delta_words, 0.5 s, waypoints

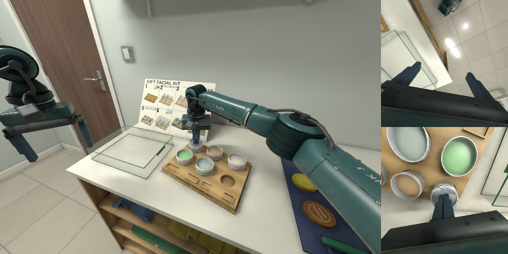R 25 338 473, 2 100 6, -100 2 5, 1. L -346 229 283, 0 100 0, -87 0 -49, 110. Base. Camera 403, 0 49 87, 100 0 0

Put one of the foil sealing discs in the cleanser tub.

R right 1 down 6 away 1 tipnear 3 tipleft 1 close 1 L right 0 B500500500
